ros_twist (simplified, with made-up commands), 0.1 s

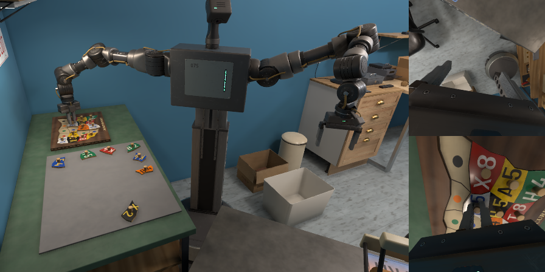R 1 -821 34, 0 0 -100, -85 52 0, 15. L 360 523 256, 0 0 -100, 0 -100 0, 110. Base. Camera 1286 155 718, -88 -12 -46, -16 99 4

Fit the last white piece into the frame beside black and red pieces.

right_twist: {linear: {x: 0.000, y: 0.000, z: 0.000}, angular: {x: 0.00, y: 0.00, z: 0.00}}
right_gripper: {position: 0.028}
left_twist: {linear: {x: 0.000, y: 0.000, z: 0.000}, angular: {x: 0.00, y: 0.00, z: 0.00}}
left_gripper: {position: 0.110}
cmd_vel: {linear: {x: 0.000, y: 0.000}, angular: {z: 0.00}}
